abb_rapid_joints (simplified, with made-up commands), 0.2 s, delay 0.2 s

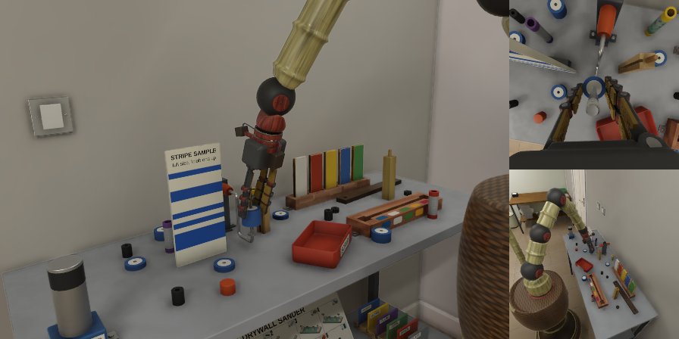R joints -32 34 4 111 -31 17 -125, 584 298 109, 31 2 -95, 9 -100 1, 46. Torso joints 295. Camera -116 905 442, 72 -64 -25, -67 -74 -4
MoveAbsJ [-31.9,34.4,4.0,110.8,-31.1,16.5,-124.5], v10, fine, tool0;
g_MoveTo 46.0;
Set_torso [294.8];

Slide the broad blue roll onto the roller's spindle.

MoveAbsJ [-31.9,35.8,6.3,109.6,-36.7,14.2,-118.8], v50, fine, tool0;
g_MoveTo 41.2;
